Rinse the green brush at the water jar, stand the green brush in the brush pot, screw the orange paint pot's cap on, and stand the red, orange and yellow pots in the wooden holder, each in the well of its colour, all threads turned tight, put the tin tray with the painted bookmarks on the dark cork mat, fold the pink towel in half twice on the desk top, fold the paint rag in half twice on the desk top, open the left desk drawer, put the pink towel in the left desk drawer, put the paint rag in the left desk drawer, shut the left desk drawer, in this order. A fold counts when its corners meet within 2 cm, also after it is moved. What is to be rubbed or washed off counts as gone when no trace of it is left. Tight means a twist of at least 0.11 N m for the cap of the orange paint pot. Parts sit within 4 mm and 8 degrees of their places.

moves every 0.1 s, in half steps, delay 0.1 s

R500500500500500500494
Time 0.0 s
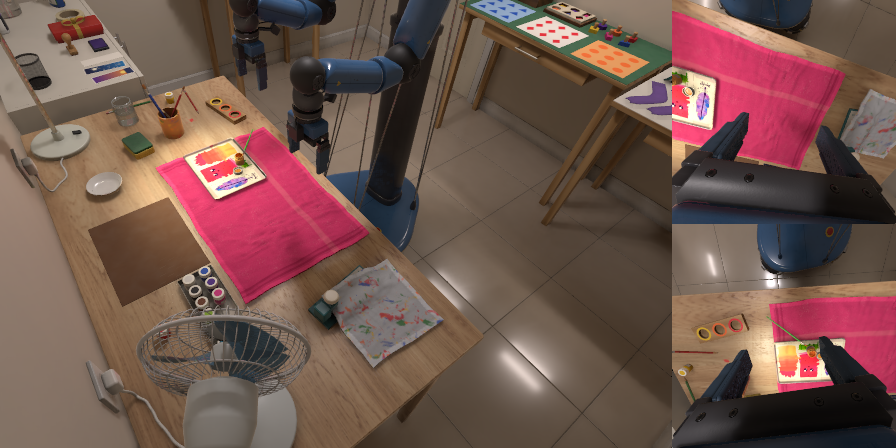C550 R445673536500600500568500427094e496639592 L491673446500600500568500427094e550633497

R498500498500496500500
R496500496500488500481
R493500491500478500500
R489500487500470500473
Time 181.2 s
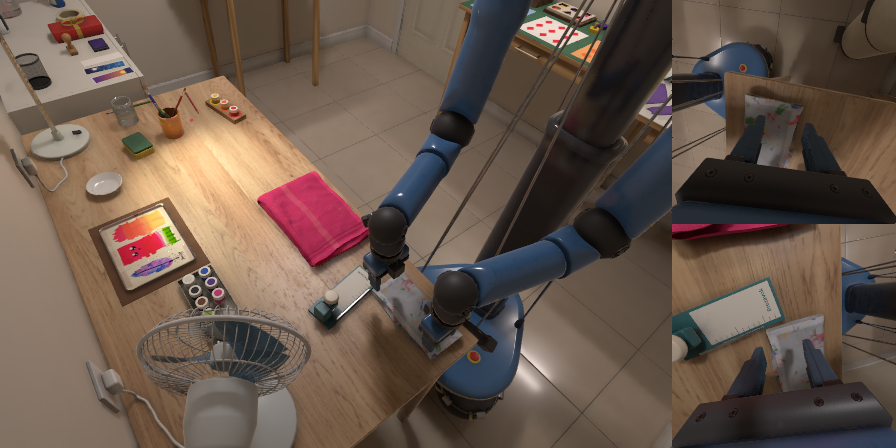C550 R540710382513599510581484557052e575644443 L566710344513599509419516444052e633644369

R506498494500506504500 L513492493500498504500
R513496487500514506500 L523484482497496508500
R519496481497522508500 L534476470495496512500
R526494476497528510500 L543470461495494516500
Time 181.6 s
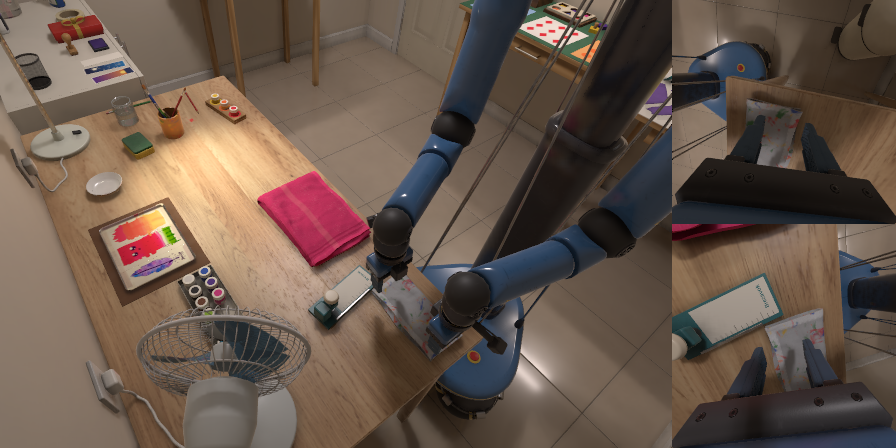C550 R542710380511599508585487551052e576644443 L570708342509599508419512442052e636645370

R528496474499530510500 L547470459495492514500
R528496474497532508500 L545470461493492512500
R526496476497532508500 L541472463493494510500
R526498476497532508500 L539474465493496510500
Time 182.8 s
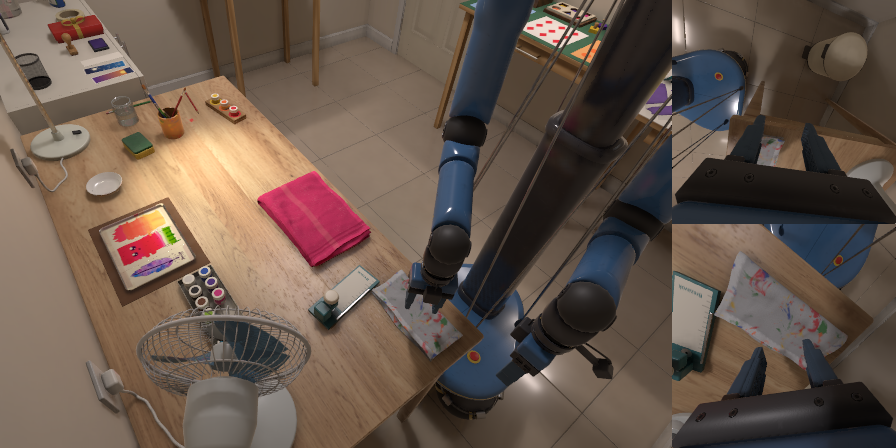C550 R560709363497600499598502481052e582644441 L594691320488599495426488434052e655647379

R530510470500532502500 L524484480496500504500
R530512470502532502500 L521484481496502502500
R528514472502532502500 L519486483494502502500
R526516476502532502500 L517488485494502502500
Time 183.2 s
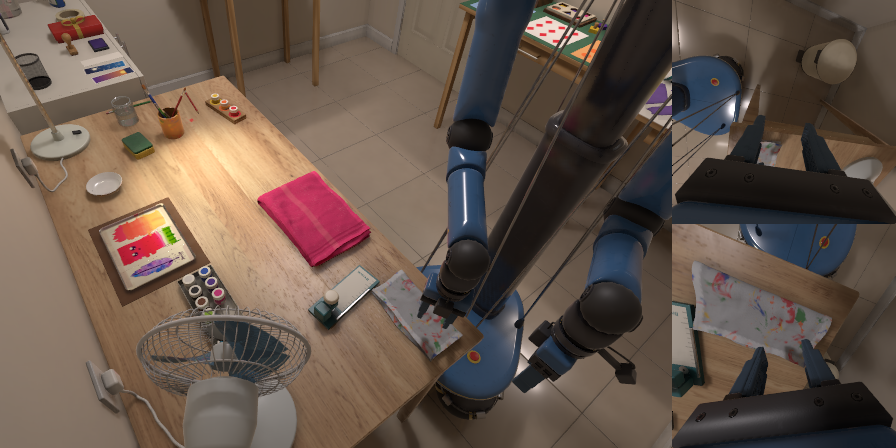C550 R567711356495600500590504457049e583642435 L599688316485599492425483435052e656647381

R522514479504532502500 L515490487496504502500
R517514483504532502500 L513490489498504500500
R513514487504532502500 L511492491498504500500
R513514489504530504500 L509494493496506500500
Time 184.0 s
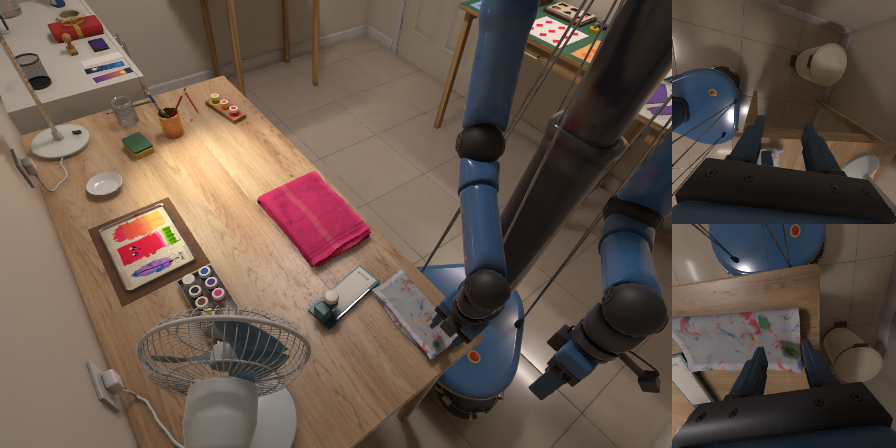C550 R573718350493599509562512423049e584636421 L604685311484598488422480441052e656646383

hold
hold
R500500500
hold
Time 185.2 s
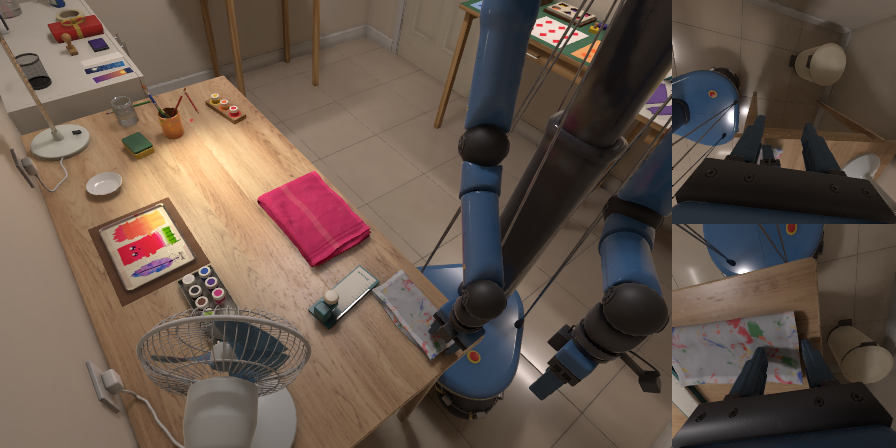C550 R573725350492599510559513420049e584634417 L604684311484598487421480442052e656646383

R500510500
R500506500
R500504500
R500504500
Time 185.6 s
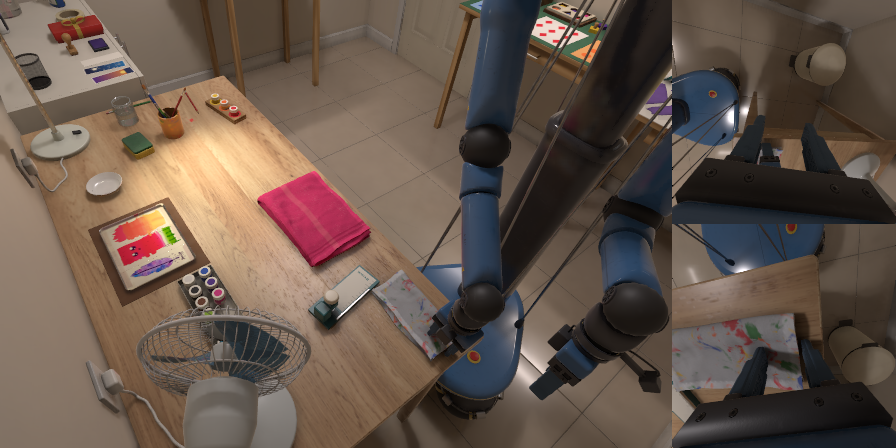C550 R573727350492599510559512420048e584633415 L604684311484598487421480442052e656646383

R500504500500500500496
R500504502502500500500
R498504504504500500496
R498504506504500502500
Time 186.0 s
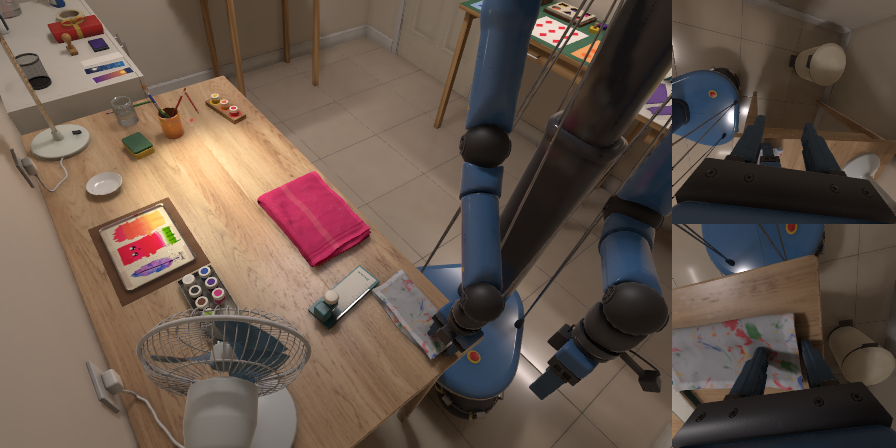C550 R573727350493599510559513420048e584632415 L604684312484598487421480442052e656646383

R496504506504500502496
R495504508504500502496
R495504510506500504496
R495504510506500504496
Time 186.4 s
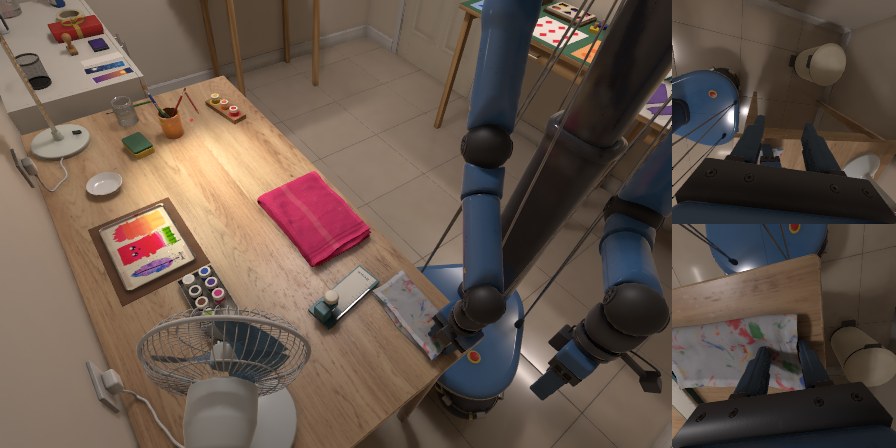C550 R573727350491599512559515420040e584632414 L604684311484598487421479442052e656646383

R493504510506500502496
R493504512506500502496
R493504512504500502496
R493504512502502502496
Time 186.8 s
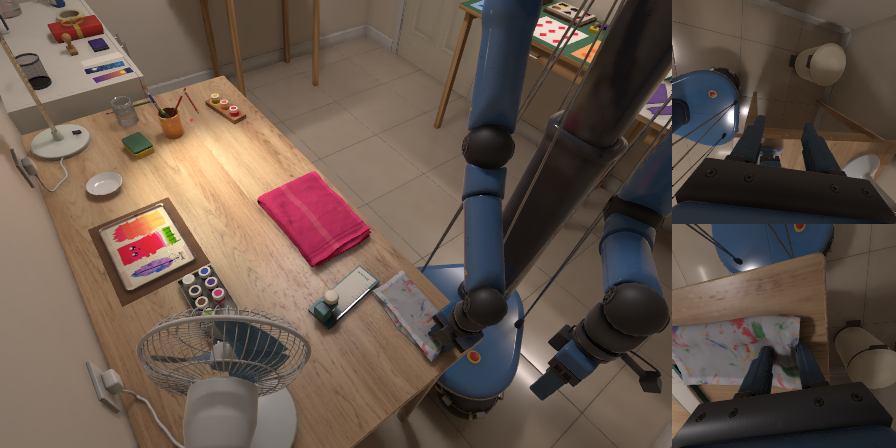C550 R572727351489598515559518421033e584631413 L604684311484598487421480442052e656646383

R493504512502502500496
R493502510502500500496
R495502510502500500496
R496502506502500500496
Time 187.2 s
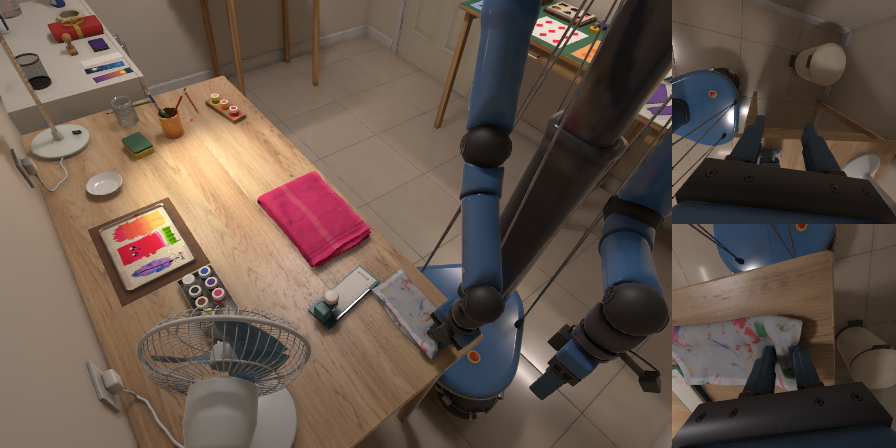C550 R571727353489598515558519421025e584632414 L604684311484598487421480442052e656646383

R498500504500500500496
R498500504500500500496
R500500502500500500496
R500500500500500500496
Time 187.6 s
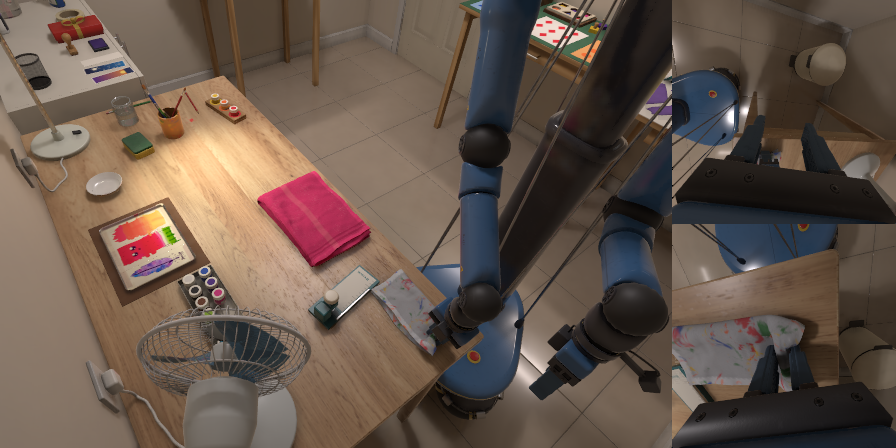C550 R570727353489598516558519421018e584633415 L603684311484598487421480442052e656646383

R500502500500500500496
R500502500500500500496
R500500498500500500496
R502500498500500500496
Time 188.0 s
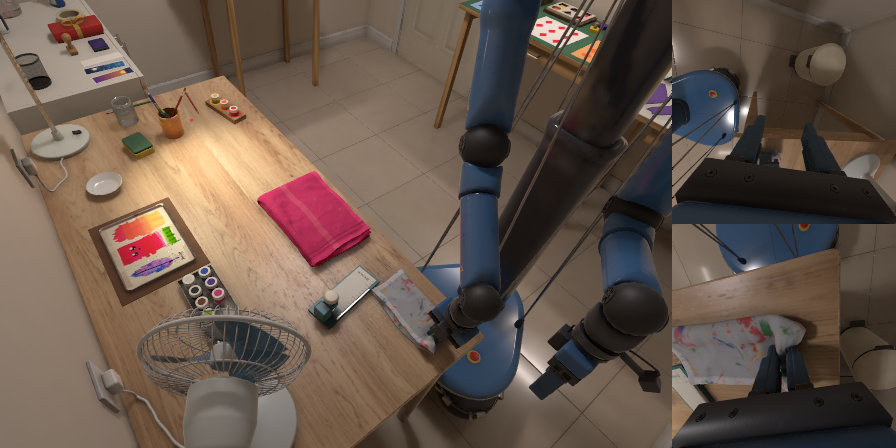C550 R570727354489598516558520421012e584633415 L604684311484598487421480442052e656646383

R500496500496500498500
R498486502490500493497
R496476506487500491500
R493468510483500487500
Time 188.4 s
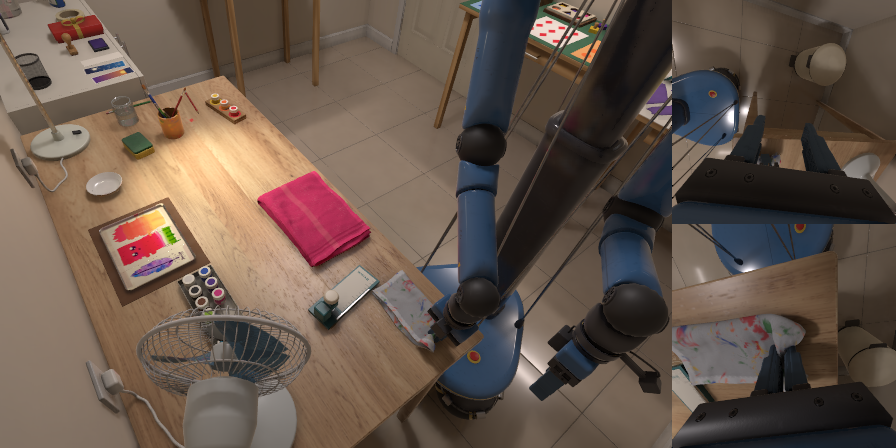C550 R570725354492599512559514420010e584635419 L604685311484598488421480442052e656646383

R491466513481500485500
R489470517479500484497
R489474519479500484500
R487476519479500486500
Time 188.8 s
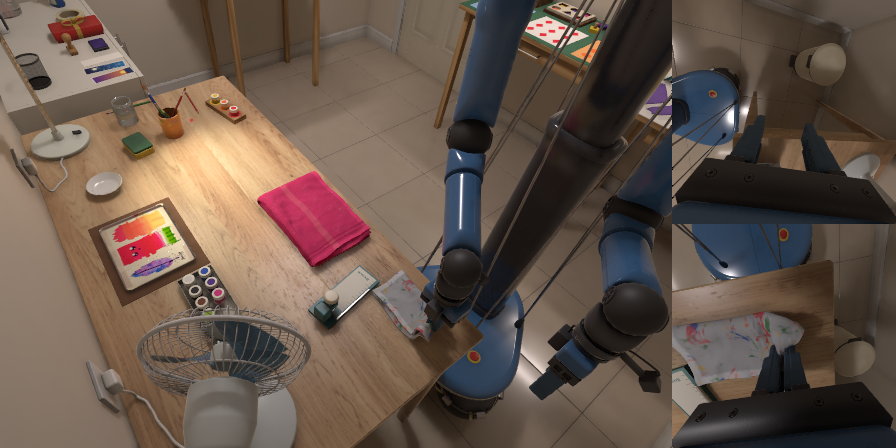C550 R568718357503600497559496420009e583641433 L604684311484598487421480442052e656646383

R484480521479500486500
R484486525481500485500
R482488529481500485500
R478490530479498486500
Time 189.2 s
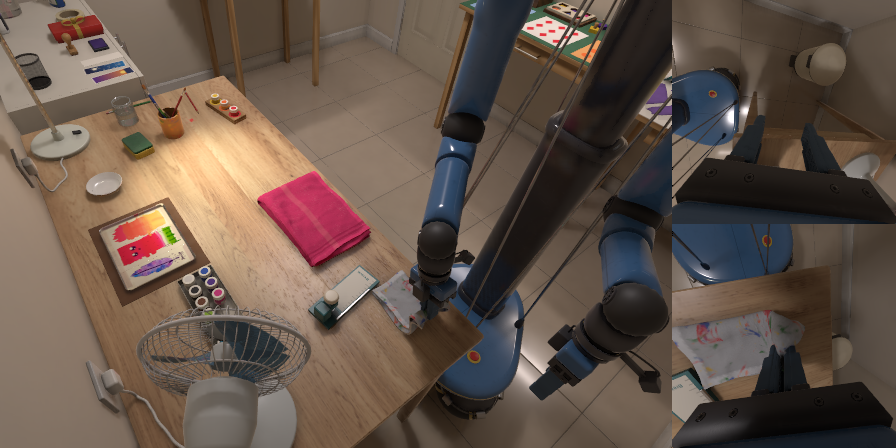C550 R564714362514597482558477422009e583645446 L604684311484598487421480442052e656646383

R475494534479498486500
R475498536481500487500
R477504534485500489500
R480506531489500491500
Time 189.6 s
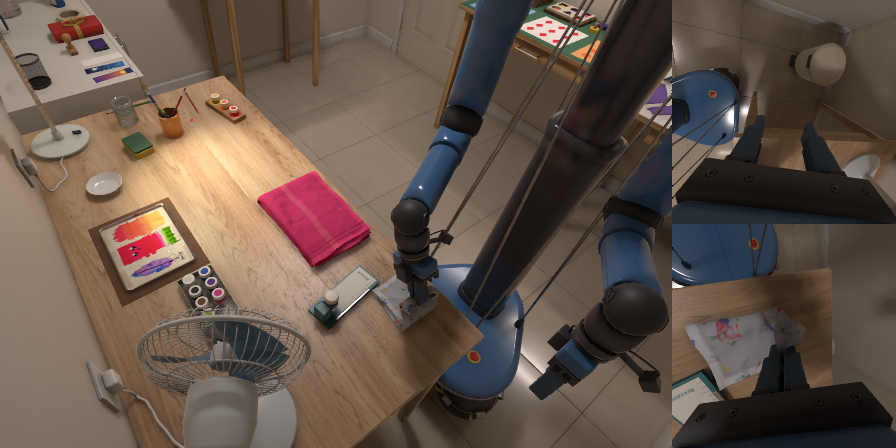C550 R559713370524592467555460427009e585646457 L603684311484598487421480442052e656646383

R486506523492500493500
R491506515494500498500
R493504510
hold
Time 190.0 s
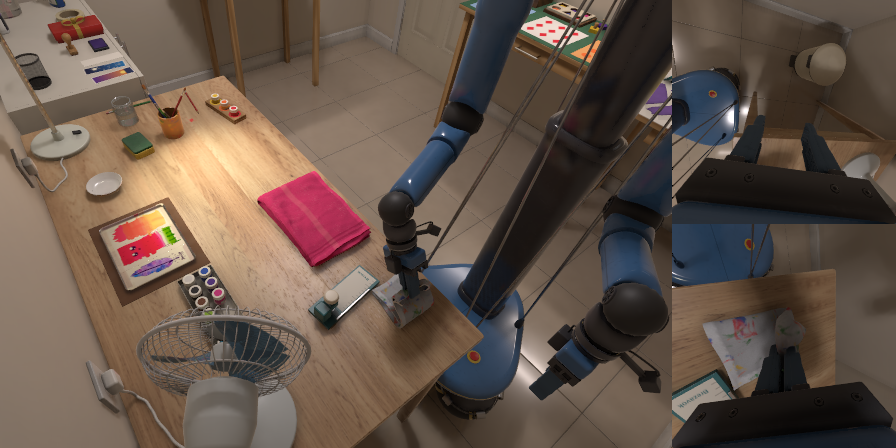C550 R556714375527589462554454429009e586647460 L603684311484598487421480442052e656646383

R500500500500498498500
hold
R500500500500500500500
hold
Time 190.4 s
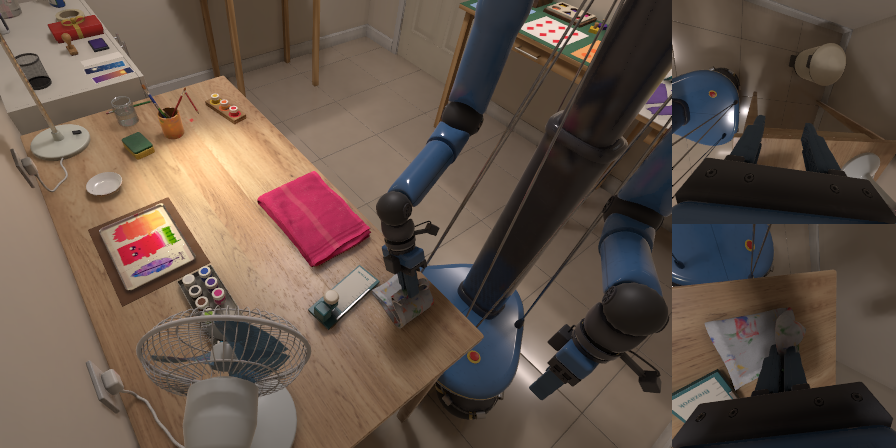C550 R556714375528588462554453430009e586647460 L604684311484598487421480442052e656646383

hold
R498500504
R493502510498500498500
R489506515496500498500
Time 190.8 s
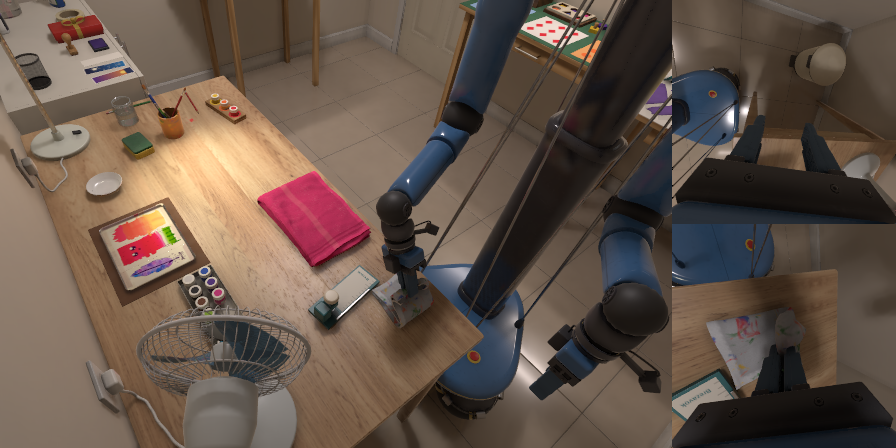C550 R555714375528588462554453430009e586647460 L604684311484598487421480442052e656646383

R486512521494500498500
R486514523494500496500
R486516521496500496500
R487518517496500498500
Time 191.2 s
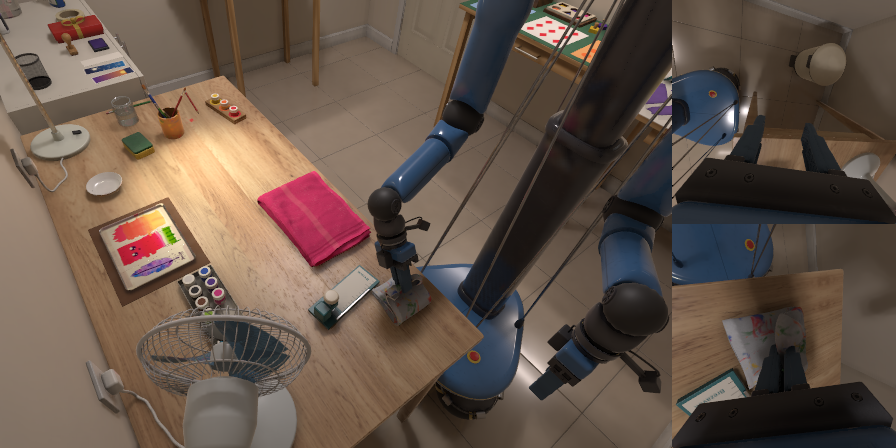C550 R552717380531586459552449432009e587647461 L604684311484598487421480442052e656646383

R489518515
R493514512
R497510508
R498506504498500498500
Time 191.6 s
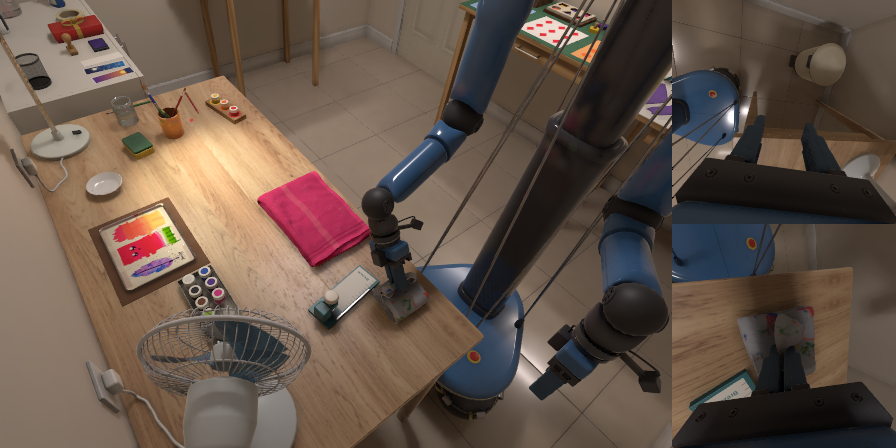C550 R550721383531585458552448432009e586647462 L603684311484598487421480442052e656646383

hold
R500500500500500500500
hold
hold
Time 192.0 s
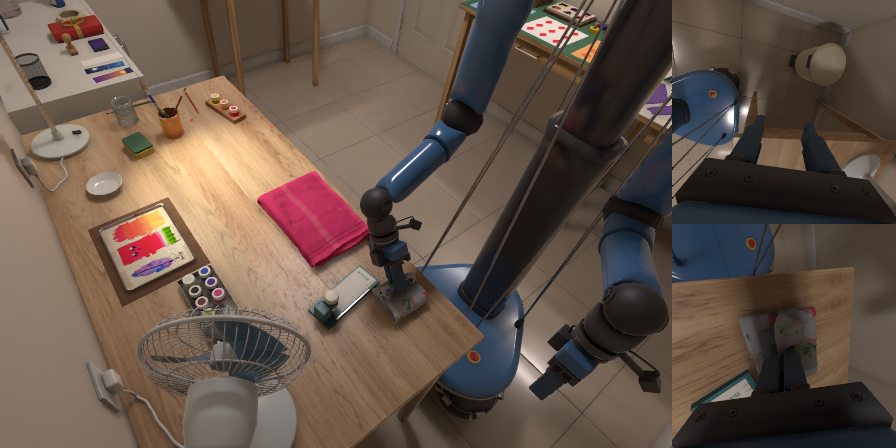C550 R550721383532585457552447433009e586647461 L603684311484598487421480442052e656646383

hold
R498498500500500500511
hold
hold
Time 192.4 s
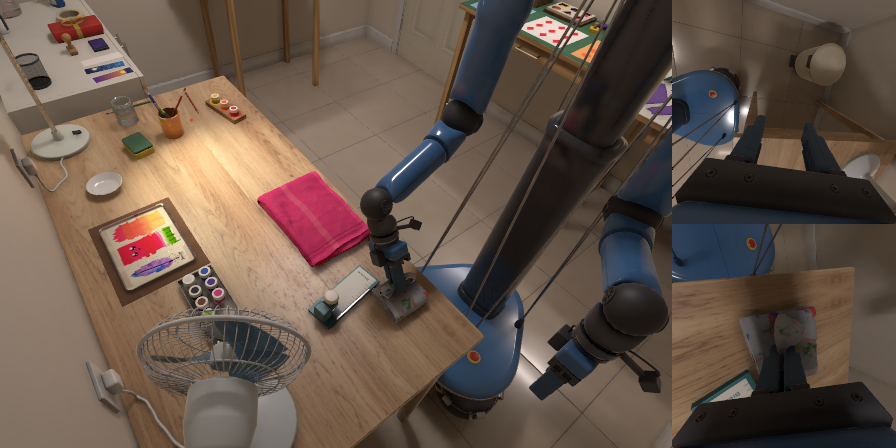C550 R550721383531585458552447433009e586647461 L604684311484598487421480442052e656646383

hold
hold
hold
R500500500500500500514
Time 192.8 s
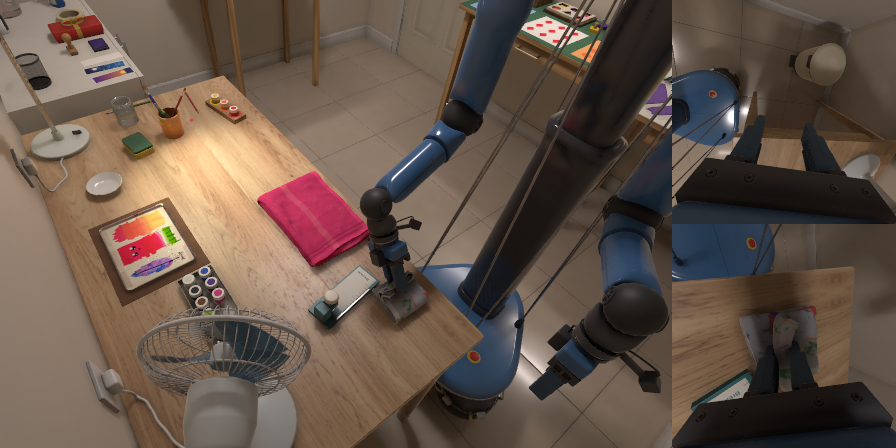C550 R550721383531585458552447433020e586647461 L604684311484598487421480442052e656646383

R500498500502500502500
R498494504506500504515
R495490508510500507500
R491488511511500509511
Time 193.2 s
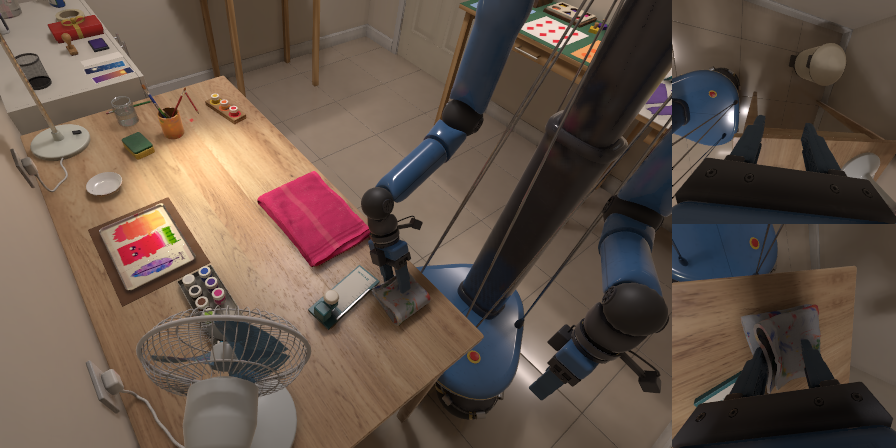C550 R549720384529587461553452430048e587647462 L603684311484598487421480442052e656646383

R489484513513500509500
R489482515513500509500
R489478515513500511500
R491476513515500511500
